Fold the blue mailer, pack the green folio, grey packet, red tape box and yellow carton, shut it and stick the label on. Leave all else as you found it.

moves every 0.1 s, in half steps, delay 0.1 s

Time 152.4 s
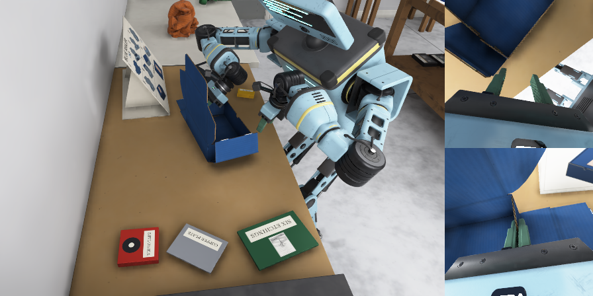C541 R475698532430564470461501592003e483659619 L539679486478593528560490579052e589649410

L511508410529438506500
L500508409529438506500e639506482
L483510412529440506500
L465512416529440506500
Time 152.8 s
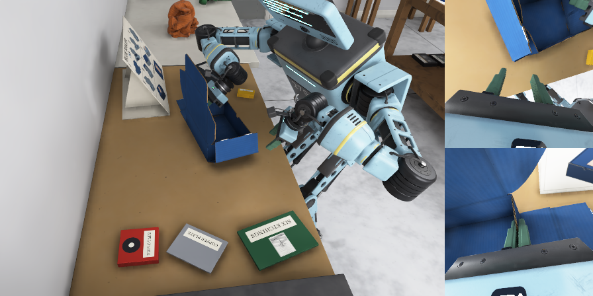C541 R475698532430564470461501592003e483659619 L541681469462586534525474593052e619653402

L439512433529438506500
L417514450529438506500
L402516462525446505500
L403516466521456505500
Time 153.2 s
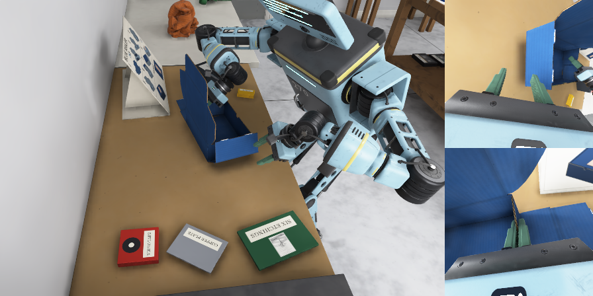C541 R475698532430564470461501592003e483659619 L526684454442576529480452585052e627656402

L437510480513474504500
L475504493
hold
hold
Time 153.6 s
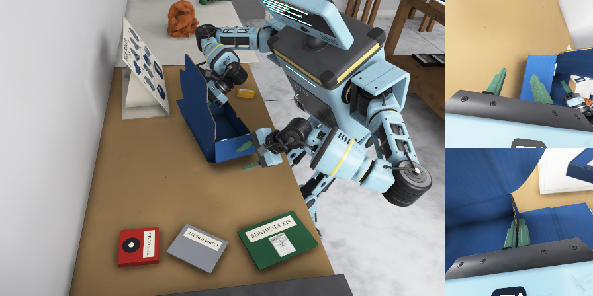C541 R475698532430564470461501592003e483659619 L516685450436572525468445577052e620659403

hold
hold
L496502501
hold
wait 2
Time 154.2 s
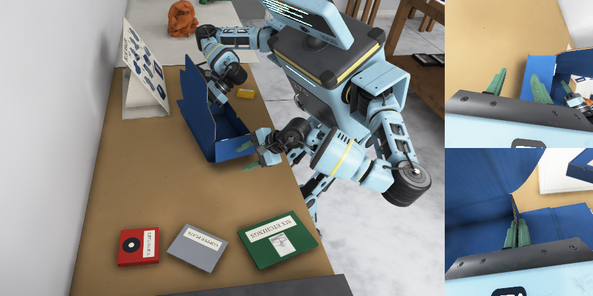C541 R475698532430564470461501592003e483659619 L515685451436572525469445577052e620660403

L490506532e472500504
L480510563498500498500e446506505
L472506578e431510509
L469500573e429508513
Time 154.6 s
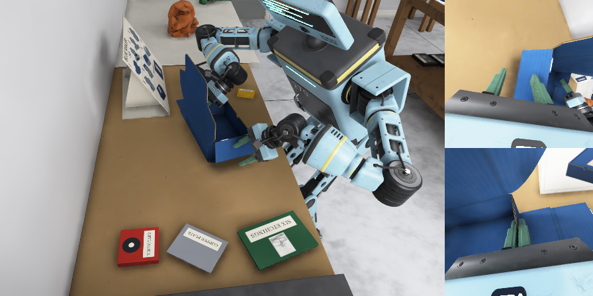C541 R475698532430564470461501592003e483659619 L513686459436573525469446578052e614660403

L480498545
L492500515
hold
hold
hold
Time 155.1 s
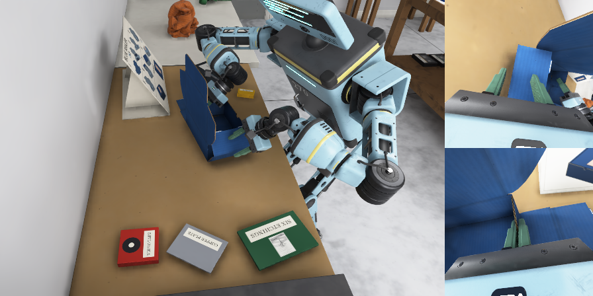C541 R475698532430564470461501592003e483659619 L510686467436573524468446578052e604661405

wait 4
L487502522
L474504546
L469508558498500498500
L475512554494498497504
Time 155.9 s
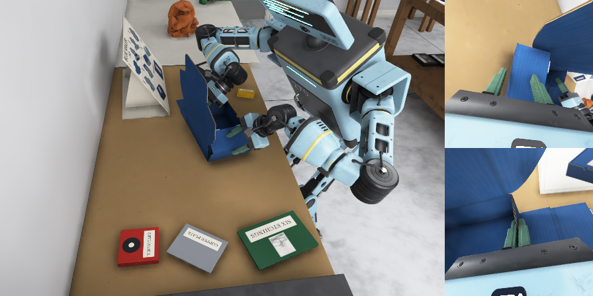C541 R475698532430564470461501592003e483659619 L507686472436573525469446578052e599662407

L478512545485498496500
L482510535479498495500
L489510522469498492500e433472531
L493510511461498491496
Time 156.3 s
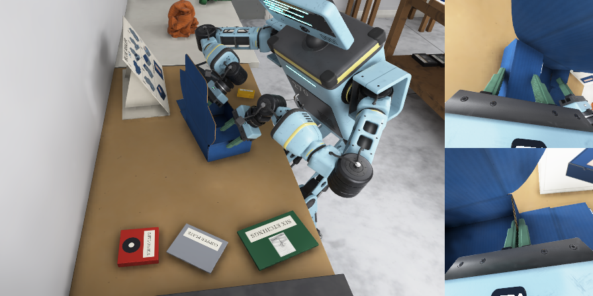C541 R475698532430564470461501592003e483659619 L503688482438577516466455583056e585662413

L497514504463498491495
L498518500471498494500
L500526498477500493496
L501532494478500489500
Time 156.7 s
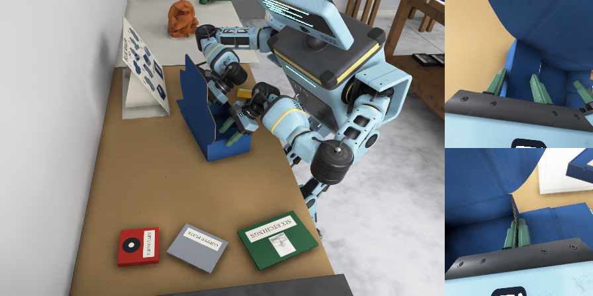C541 R475698532430564470461501592003e483659619 L503691483442581494463480591051e574657419

L504538487478500485496
L507538479477500481500
L509536477479500478496e484492514
L505530479482500482500e484490514
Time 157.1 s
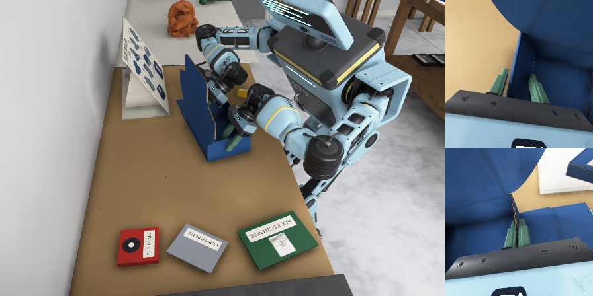C541 R475698532430564470461501592003e483659619 L504698480450584480462499593044e569656423

L504528485488500487496
L503528492
L501528494500498498496
L499528494
